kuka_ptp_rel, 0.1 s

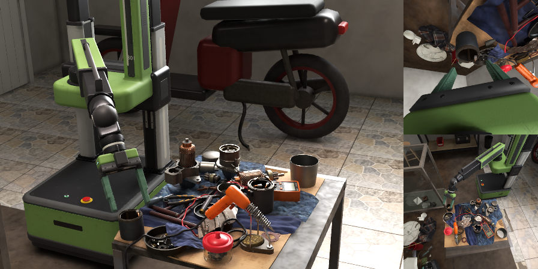R joints -38 221 10 -50 -16, 743 586 648, 42 51 -75, -77 64 0, 84. Torso joints 340. Camera 1964 1340 1435, -85 -37 -38, -40 92 -2

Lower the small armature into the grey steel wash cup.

PTP_REL {A1 -0.02, A2 1.7, A3 -0.14, A4 -0.44, A5 0.12}
SET_torso({t1 8.8})
